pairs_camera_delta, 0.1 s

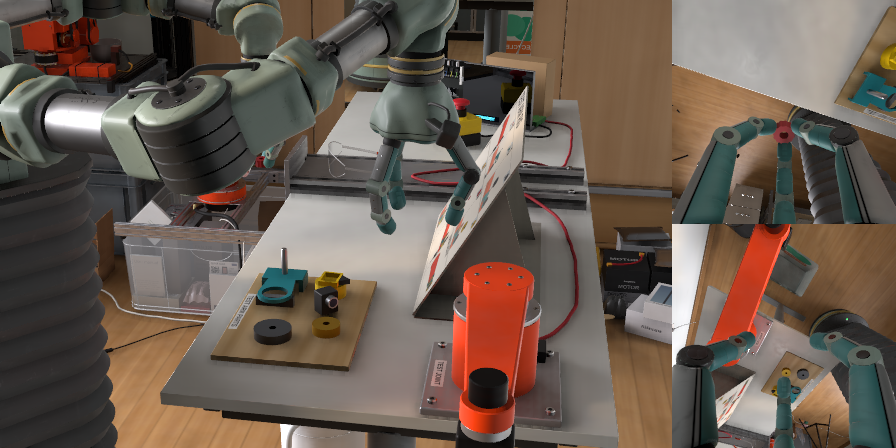R 85 -15 1127, 0 92 38, -98 -8 19, 69, tips 0 -45 147, 36 21 147, -36 21 147. L -128 -116 1750, 1 93 38, 63 29 -72, 21, tips 0 18 146, 15 -10 146, -17 -9 147. Base. Camera 723, -1 -93 -38

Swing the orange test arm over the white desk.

R: position x=+27 y=+43 z=-47 rotation rx=-0.3 ry=-7.3 rz=-3.3 grip=-7 thumb thumb_x=+0 thumb_y=+5 thumb_z=-1 index index_x=-5 index_y=-3 index_z=-1 middle middle_x=+5 middle_y=-3 middle_z=-1 | L: position x=+0 y=+0 z=+0 rotation rx=+0.0 ry=+0.0 rz=-0.1 grip=-15 thumb thumb_x=+0 thumb_y=-8 thumb_z=-4 index index_x=-9 index_y=+6 index_z=-5 middle middle_x=+10 middle_y=+5 middle_z=-4
